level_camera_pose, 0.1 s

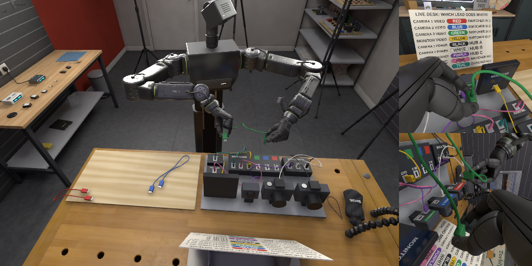R 87 636 677, 0 75 -67, 100 0 0, 8, tips 13 23 104, 13 50 105, 5 38 52, -9 35 47, -18 35 43. L 266 671 681, -69 72 9, 8 -4 100, 7, tips 13 -24 104, 13 -51 106, 6 -38 53, -9 -36 47, -18 -35 43. Base. Camera 925, -2 68 74, 100 4 0
R522659419500575433600500500008t500500500i500500500m500500500r500500500l500500500 L566668420431572509508496600007t500500500i500500500m500500500r500500500l500500500 B500500500

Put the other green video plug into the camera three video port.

R526667418500575433600500500000t501519493i504481492 L567687421430570508508496600000t502480493i504520492
